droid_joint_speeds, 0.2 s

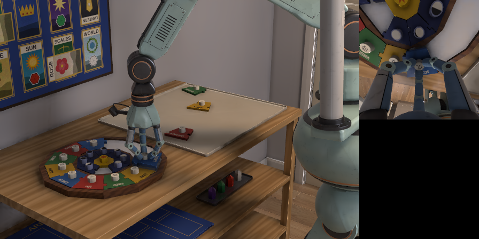R joints -40 49 96 -6 32 148, 395 347 50, 0 0 -100, -21 -98 0, 16, tips 0 -16 145, 14 8 144, -14 8 145. Torso joints 310. Base. Camera -548 1357 707, 58 -72 -37, -78 -62 -1

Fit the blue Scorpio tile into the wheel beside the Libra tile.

[0.03, 0.07, -0.08, 0.08, 0.06, -0.16, 0.99, 0.000, 0.000, 0.000, 0.000, 0.000, 0.000, 0.000, 0.000, 0.000, 0.000, 0.000, 0.000, 0.00]
